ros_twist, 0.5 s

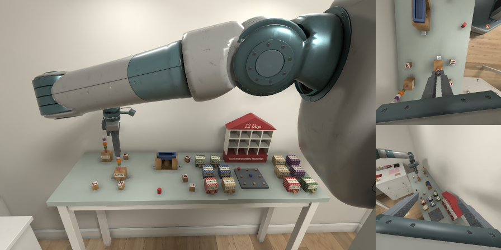R 541 -32 598, 23 72 -65, 91 -40 -13, 128. L 430 725 158, 0 0 -100, -92 -39 0, 13. Base. Camera -265 318 662, 90 11 -43, 13 -99 4

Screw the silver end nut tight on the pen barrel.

right_twist: {linear: {x: 0.000, y: 0.000, z: 0.000}, angular: {x: 0.00, y: 0.00, z: 0.00}}
right_gripper: {position: 0.128}
left_twist: {linear: {x: -0.001, y: 0.000, z: 0.000}, angular: {x: 0.00, y: -0.01, z: -2.06}}
left_gripper: {position: 0.010}
cmd_vel: {linear: {x: 0.000, y: 0.000}, angular: {z: 0.000}}
